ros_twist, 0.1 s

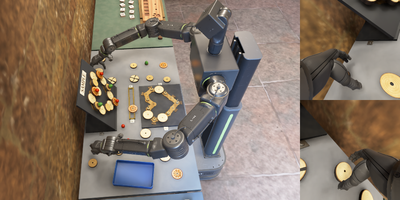R 681 -306 31, 1 0 -100, 98 18 1, 73, tips 13 -4 104, 20 82 105, 5 82 105, -8 34 56, -18 33 50. L 633 301 55, -1 -1 -100, -86 51 0, 71, tips 13 3 104, 20 -81 105, 5 -81 105, -8 -34 55, -18 -33 50. Base. Camera 435 893 1259, -5 -60 -80, -100 8 1

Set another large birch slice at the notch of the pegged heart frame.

right_twist: {linear: {x: 0.000, y: 0.000, z: 0.000}, angular: {x: 0.00, y: 0.00, z: 0.00}}
right_gripper: {position: 0.073}
right_thumb: {thumb_x: 0.000, thumb_y: 0.000, thumb_z: 0.000}
right_index: {index_x: 0.000, index_y: 0.000, index_z: 0.000}
right_middle: {middle_x: 0.000, middle_y: 0.000, middle_z: 0.000}
right_ring: {ring_x: 0.000, ring_y: 0.000, ring_z: 0.000}
right_little: {little_x: 0.000, little_y: 0.000, little_z: 0.000}
left_twist: {linear: {x: 0.109, y: 0.092, z: -0.058}, angular: {x: -0.01, y: 0.01, z: 0.71}}
left_gripper: {position: 0.072}
left_thumb: {thumb_x: 0.000, thumb_y: 0.000, thumb_z: 0.000}
left_index: {index_x: 0.000, index_y: 0.000, index_z: 0.000}
left_middle: {middle_x: 0.000, middle_y: 0.000, middle_z: 0.000}
left_ring: {ring_x: 0.000, ring_y: 0.000, ring_z: 0.000}
left_little: {little_x: 0.000, little_y: 0.000, little_z: 0.000}
cmd_vel: {linear: {x: 0.000, y: 0.000}, angular: {z: 0.00}}
